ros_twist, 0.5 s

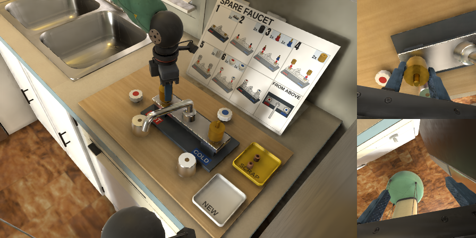R 468 -276 981, 0 0 -100, 0 -100 0, 110. L 747 118 1018, 0 0 -100, -28 -96 0, 42. Base. Camera 451 -398 1575, 37 54 -75, 85 -53 3

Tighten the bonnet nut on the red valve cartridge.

right_twist: {linear: {x: 0.001, y: 0.000, z: 0.000}, angular: {x: 0.00, y: 0.00, z: 0.00}}
right_gripper: {position: 0.110}
left_twist: {linear: {x: -0.001, y: 0.000, z: -0.001}, angular: {x: 0.00, y: -0.01, z: -0.08}}
left_gripper: {position: 0.052}
cmd_vel: {linear: {x: 0.000, y: 0.000}, angular: {z: 0.000}}
